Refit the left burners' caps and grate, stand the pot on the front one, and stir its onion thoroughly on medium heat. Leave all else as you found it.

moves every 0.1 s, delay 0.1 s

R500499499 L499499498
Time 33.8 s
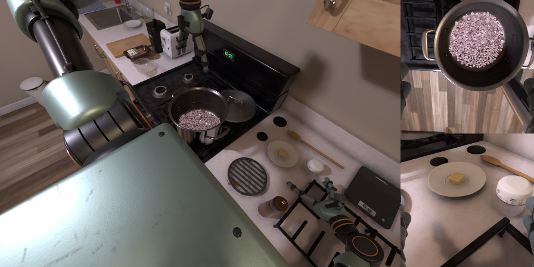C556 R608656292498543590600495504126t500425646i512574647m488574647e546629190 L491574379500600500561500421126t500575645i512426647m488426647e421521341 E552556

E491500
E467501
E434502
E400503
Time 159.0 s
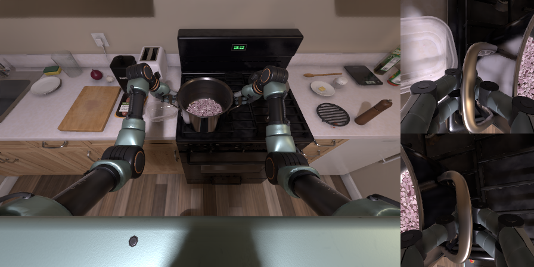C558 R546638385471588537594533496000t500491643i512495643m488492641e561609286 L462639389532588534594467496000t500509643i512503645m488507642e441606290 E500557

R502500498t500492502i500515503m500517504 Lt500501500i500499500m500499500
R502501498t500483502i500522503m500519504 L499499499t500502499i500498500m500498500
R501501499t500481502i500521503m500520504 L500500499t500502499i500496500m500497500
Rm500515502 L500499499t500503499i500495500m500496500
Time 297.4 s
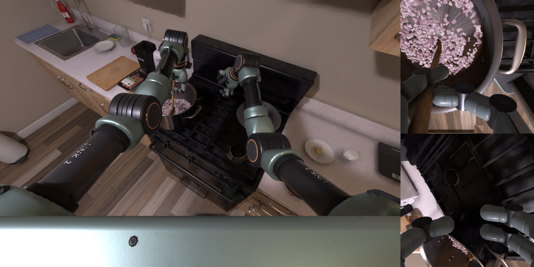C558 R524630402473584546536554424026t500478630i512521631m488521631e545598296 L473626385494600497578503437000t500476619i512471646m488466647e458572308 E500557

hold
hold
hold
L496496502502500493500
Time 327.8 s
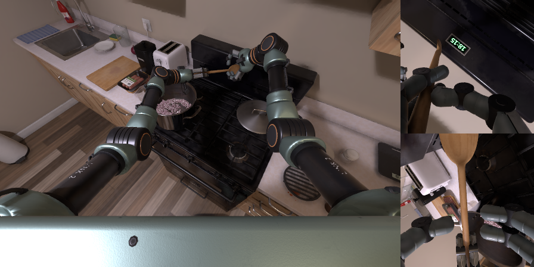C558 R531610411449570551521567429026t500478630i512521631m488521631e559589303 L500620414573534558434554552000t500476618i512471646m488468646e448593300 E500557

L502500499505501504500
hold
hold
hold
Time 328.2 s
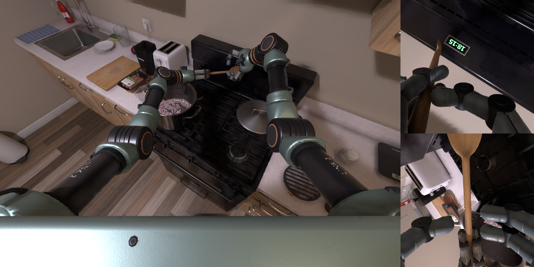C558 R531610411449570551521567429026t500478630i512521631m488521631e559589303 L501620414573535559432549554000t500476618i512471646m488468646e449593300 E500557

hold
L500498498
R499499499
R498499499
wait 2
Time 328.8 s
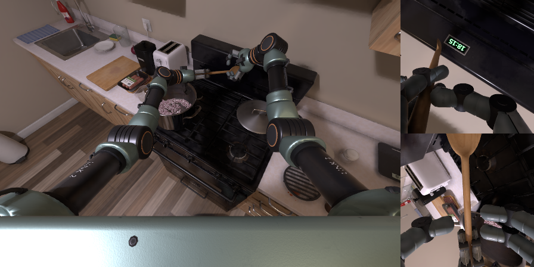C558 R531611411449570551521567429026t500478630i512521631m488521631e559589303 L501620415573535559432549554000t500475618i512471646m488468646e449593300 E500557

hold
B499498502
B494493507
B488486514
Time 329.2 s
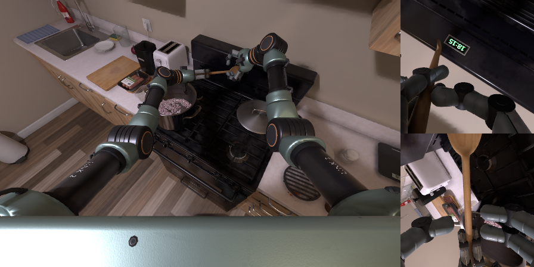C558 R531611411449570551521567429026t500478630i512521631m488521631e559589303 L501620415573535559432550554000t500476618i512471646m488468646e449593300 E500557

L501497495 B480478523
B474470530
B469462537
B465456542
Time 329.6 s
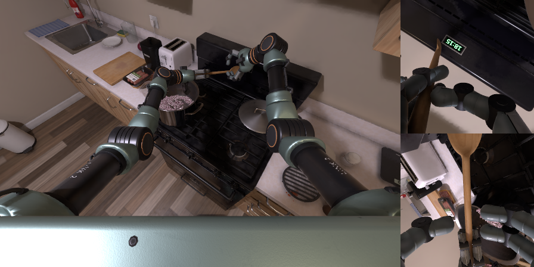C558 R531611410449570551521567429026t500478630i512521631m488521631e561590301 L502621414573535559432550554000t500476618i512471646m488468646e451594296 E500557

B461452547
B457448552
B456446554
B454443556
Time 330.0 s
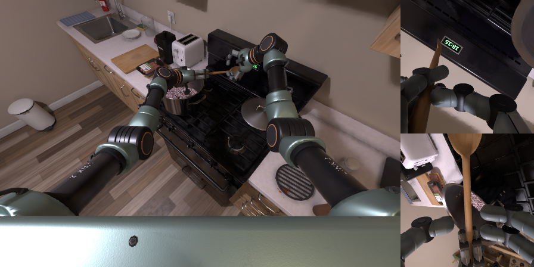C558 R531611411449570551521567429026t500478630i512521631m488521631e559589303 L501620414573535559432550554000t500475618i512471646m488468646e449593300 E500557

B455444555
B456445554
B457447552
B459449550
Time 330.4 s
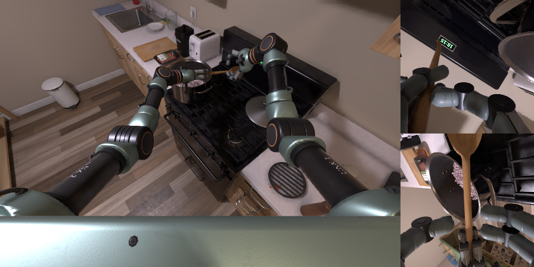C558 R531610411449570551521567429026t500478630i512521631m488521631e559589304 L501620415573534559432549555000t500476618i512471646m488468646e449593301 E500557

B463454545
B468461539
B473467533
B478474527
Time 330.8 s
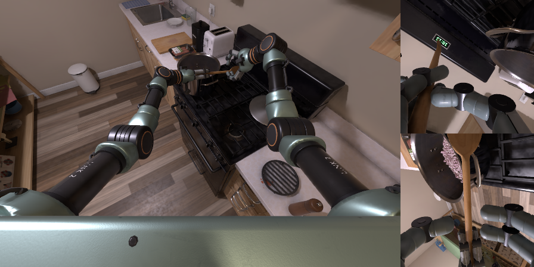C558 R530610411449569551521567429026t500478630i512521631m488521631e558589304 L501620415573535559432549554000t500476618i512471646m488468646e449593300 E500557

B484482518
B491490510
R497499499
hold
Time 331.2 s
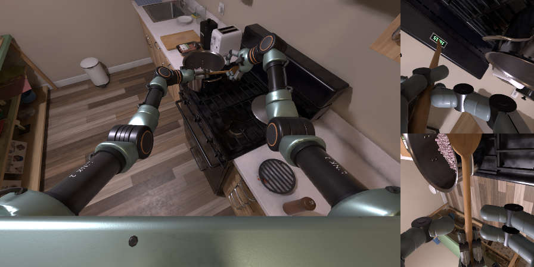C558 R530610412449569551521567429026t500478630i512521631m488521631e558589304 L501620415573535559432549554000t500475618i512471646m488468646e448593301 E500557

hold
hold
hold
hold
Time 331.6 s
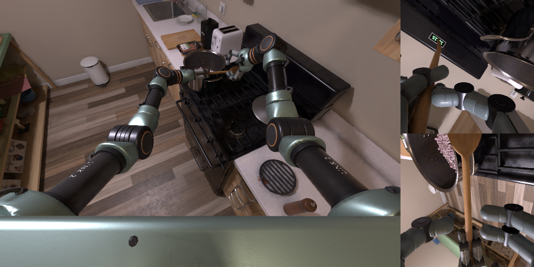C558 R531611411449570551521567429026t500478630i512521631m488521631e559589302 L501621414573535559432550554000t500476618i512471646m488468646e449593300 E500557

hold
hold
hold
hold
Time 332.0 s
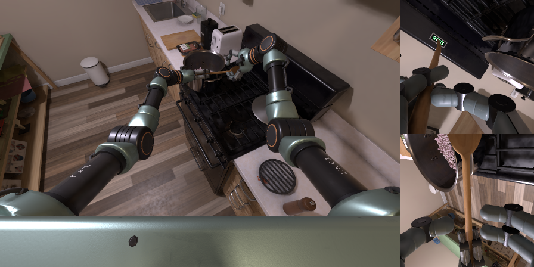C558 R530611411449570551521567429026t500478630i512521631m488521631e558589303 L501620415573535559432549554000t500476618i512471646m488468646e449593300 E500557

R497502501t500501500i500499500m500499500
R494506503
R490512507500501500500
R488515510
